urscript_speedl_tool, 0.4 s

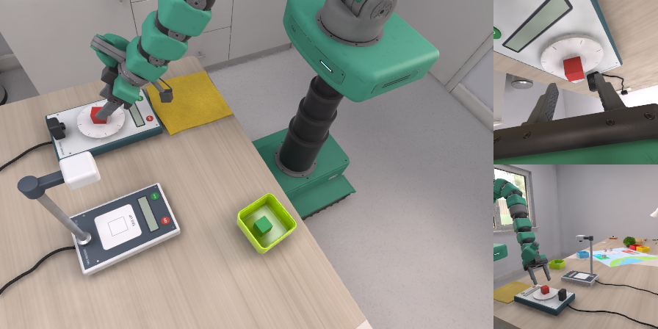R -269 587 503, -65 75 -7, 10 -1 -100, 57. Camera 685, 10 85 52, 99 -11 0

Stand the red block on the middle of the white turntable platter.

speedl(in_tool([0.002, -0.001, -0.198, 0.00, 0.00, 0.00]), a=5)
rq_move(122)
